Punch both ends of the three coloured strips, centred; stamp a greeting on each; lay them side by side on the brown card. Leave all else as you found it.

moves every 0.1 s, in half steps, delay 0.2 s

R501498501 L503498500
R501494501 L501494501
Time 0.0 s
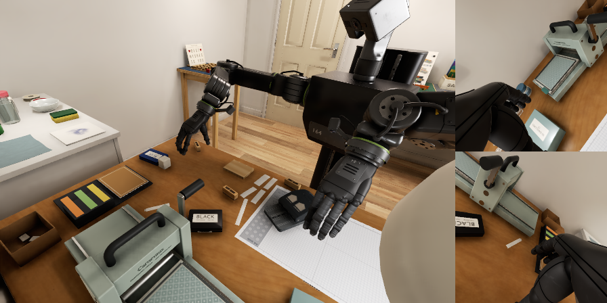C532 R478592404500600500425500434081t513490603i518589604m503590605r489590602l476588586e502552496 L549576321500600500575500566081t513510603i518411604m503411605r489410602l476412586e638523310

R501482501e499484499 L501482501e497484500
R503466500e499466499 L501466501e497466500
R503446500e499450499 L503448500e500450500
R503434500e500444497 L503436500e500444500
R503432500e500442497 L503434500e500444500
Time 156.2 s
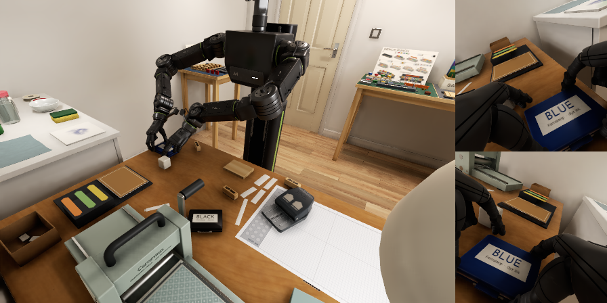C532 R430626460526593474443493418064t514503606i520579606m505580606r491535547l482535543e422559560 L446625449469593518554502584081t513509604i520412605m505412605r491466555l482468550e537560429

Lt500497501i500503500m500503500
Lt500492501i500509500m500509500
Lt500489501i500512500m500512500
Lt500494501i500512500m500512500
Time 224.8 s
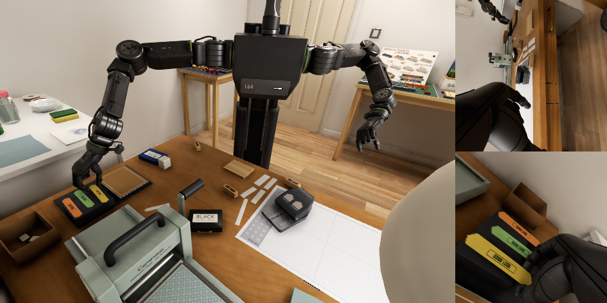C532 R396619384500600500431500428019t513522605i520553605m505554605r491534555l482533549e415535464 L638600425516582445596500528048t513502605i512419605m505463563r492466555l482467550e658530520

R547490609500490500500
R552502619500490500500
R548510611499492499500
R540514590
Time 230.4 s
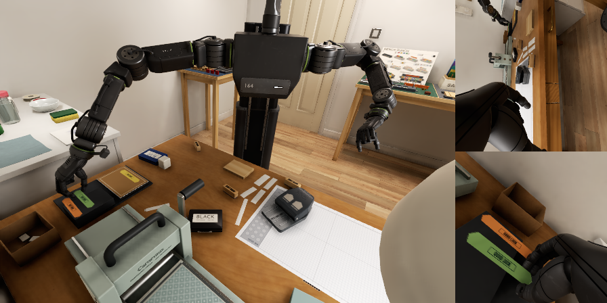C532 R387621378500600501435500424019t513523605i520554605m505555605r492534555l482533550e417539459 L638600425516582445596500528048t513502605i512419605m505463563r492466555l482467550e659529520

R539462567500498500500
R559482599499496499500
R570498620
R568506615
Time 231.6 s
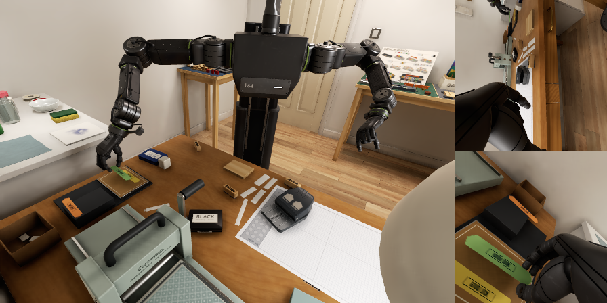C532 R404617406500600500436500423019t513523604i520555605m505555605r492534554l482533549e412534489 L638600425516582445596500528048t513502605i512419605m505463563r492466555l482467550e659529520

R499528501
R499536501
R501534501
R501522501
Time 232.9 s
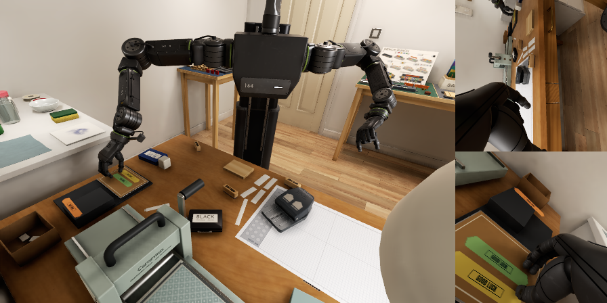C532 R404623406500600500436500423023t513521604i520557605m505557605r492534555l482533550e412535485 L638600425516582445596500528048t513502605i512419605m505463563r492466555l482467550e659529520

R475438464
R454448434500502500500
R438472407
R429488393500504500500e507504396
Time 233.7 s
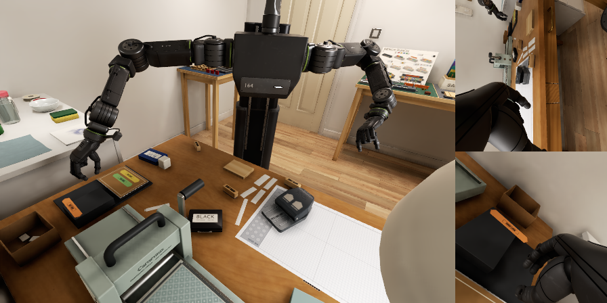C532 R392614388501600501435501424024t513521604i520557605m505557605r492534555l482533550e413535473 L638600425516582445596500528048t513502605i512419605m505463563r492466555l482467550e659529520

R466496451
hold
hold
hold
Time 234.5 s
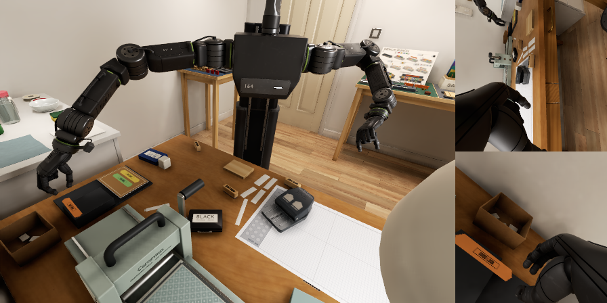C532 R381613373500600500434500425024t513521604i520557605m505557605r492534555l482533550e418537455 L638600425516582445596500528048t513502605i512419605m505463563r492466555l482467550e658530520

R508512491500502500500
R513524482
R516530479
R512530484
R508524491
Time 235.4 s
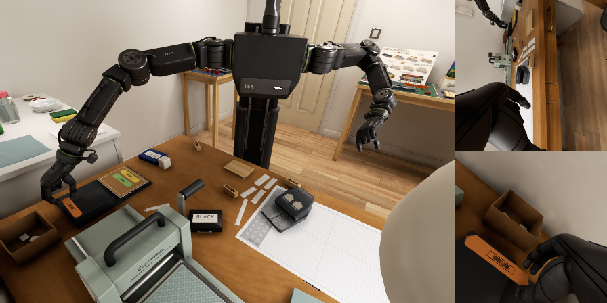C532 R384620369500600500433500426024t513521604i520557605m505557605r492534555l482533550e422541449 L638600425516582445596500528048t513502605i512419605m505463563r492466555l482467550e658530520

hold
Rt500505500i500495500m500495500
hold
Rt500502500i500499500m500499500
Rt500503499i499499499m500499499l501500499
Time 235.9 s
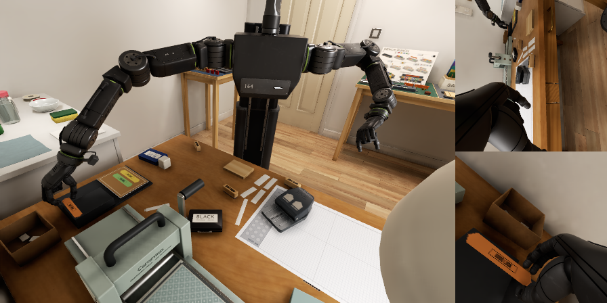C532 R384621369500600500433500426022t513522604i520556605m505556605r492534555l482533550e422542449 L638600425516582445596500528048t513502605i512419605m505463563r492466555l482467550e658530520

R501488501m500498499r500500499
R502468504
R510458522t500503500
R524464551500498500500
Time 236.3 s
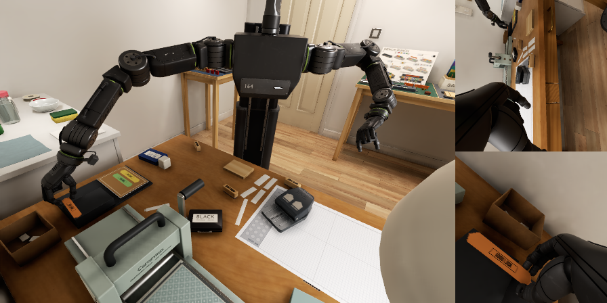C532 R384620369500600500433500426019t513523604i520554605m505555605r492534555l482533549e422542449 L638600425516582445596500528048t513502605i512419605m505463563r492466555l482467550e658530520

R540478579500496500500
R550488596500494500500i500499500
R555498606500494500500
R557504610
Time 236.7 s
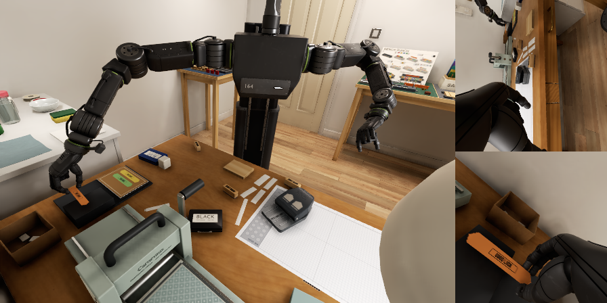C532 R388615377499600500434500425019t513523605i520554605m505555605r492534554l482533549e417537459 L638600425516582445596500528048t513502605i512419605m505463563r492466555l482467550e658530520

R552510601501496499500
R544512585
R530512559
R517508534
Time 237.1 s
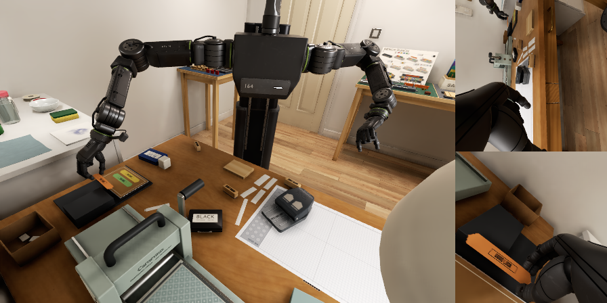C532 R397615394499600500436499423019t513523605i520554605m506555605r492534554l482533549e412535477 L638600425516582445596500528048t513502605i512419605m505463563r492466555l482467550e658530520

hold
hold
hold
hold
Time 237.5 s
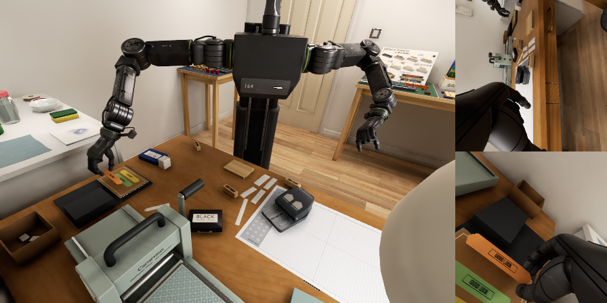C532 R400617400500600500436500423019t513523605i520554605m506555605r492534554l482533549e412535484 L638600425516582445596500528048t513502605i512419605m505463563r492466555l482467550e658530520

R500514500
R500528500
R500536500
R500534500499500499500
R501522501
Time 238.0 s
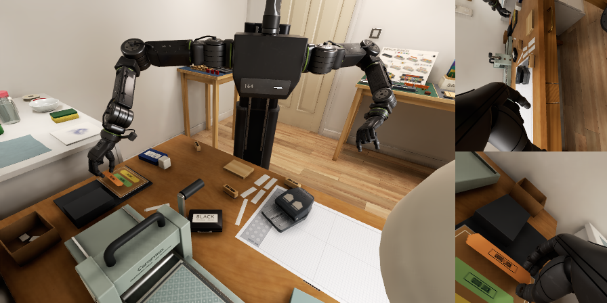C532 R400620400500600501436500423019t513523605i520554605m506555605r492534554l482533549e412536483 L638600425516582445596500528048t513502605i512419605m505463563r492466555l482467550e658530520

hold
Rt500502499i501500500m500500499
Rt500499500i500502501m500501500r500500501
Rt500498500i500503500m500503500l500500501
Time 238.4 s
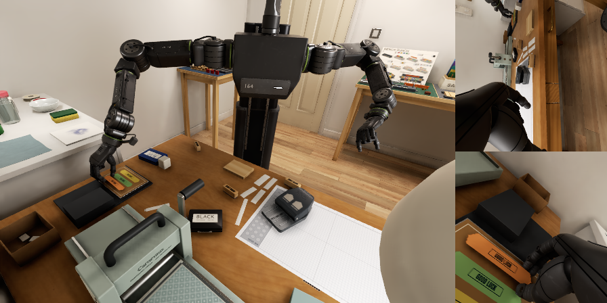C532 R400623400500600500436500423019t513523605i520554605m506555605r492534554l482533549e412536480 L638600425516582445596500528048t513502605i512419605m505463563r492466555l482467550e658530520

hold
hold
R500494500
R500468503
R502438507t500498500i500502500m500502500
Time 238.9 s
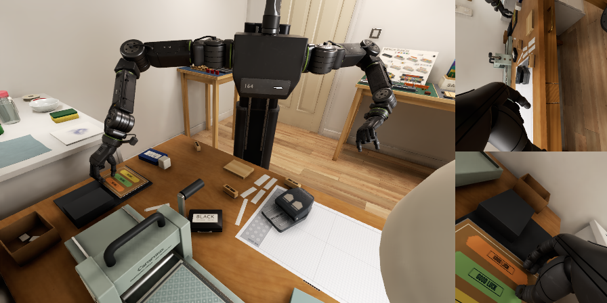C532 R400623400500600500436500423023t513522605i520557605m506558605r492534555l482533550e412536480 L638600425516582445596500528048t513502605i512419605m505463563r492466555l482467550e658530520

R510410525t500492500i500508500m500507500
R518396546t500487500i500513500m500512500
R527390565e511498610
R531394576e519506614
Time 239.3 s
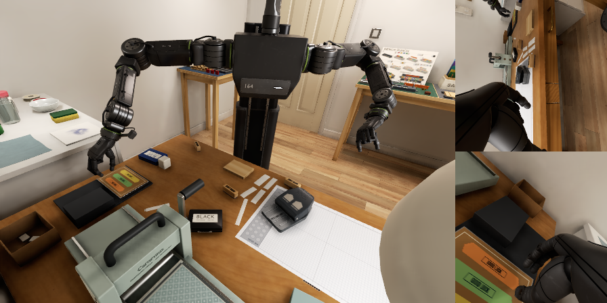C532 R400615401500600500436500423029t513519605i520560605m506560605r492534555l482533550e412535486 L638600425516582445596500528048t513502605i512419605m505463563r492466555l482467550e658530520

R529410572
R526430561
R516458539
hold
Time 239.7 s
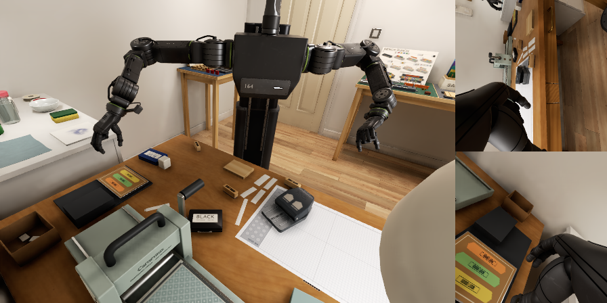C532 R404597413500600499436499423049t513508605i520570605m506570605r492534555l482533550e414535504 L638600426516582445596500528048t513502605i512419605m505463563r492466555l482467550e658529520

hold
hold
hold
hold
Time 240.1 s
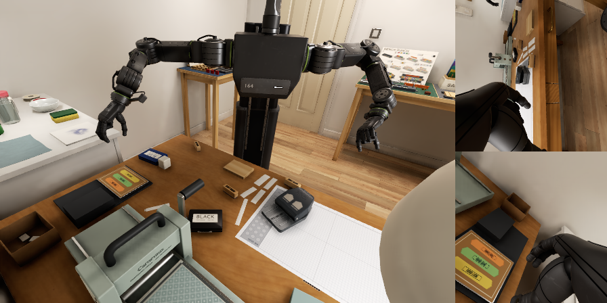C532 R406592417500600500436500423049t513508605i520571605m506570605r492534555l482533550e416535510 L638600426516582445596500528048t513502605i512419605m505463563r492466555l482467550e658529520

hold
hold
hold
hold
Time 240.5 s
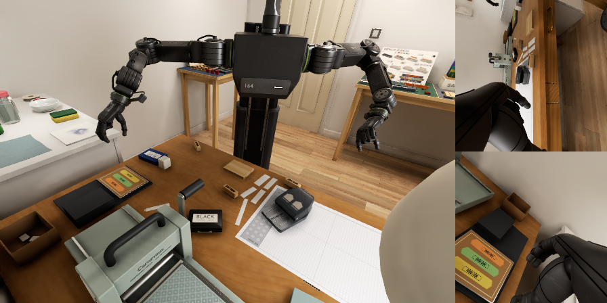C532 R406592417500600500436500423049t513508605i520571605m506570605r492534555l482533550e416535510 L638600425516582445596500528048t513502605i512419605m505463563r492466555l482467550e658529520

hold
hold
hold
hold
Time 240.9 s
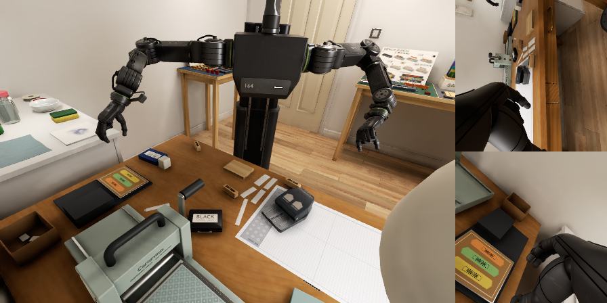C532 R406592417500600500436500423049t513508605i520571605m506570605r492534555l482533550e416535510 L638600425516582445596500528048t513502605i512419605m505463563r492466555l482467550e658529520

done
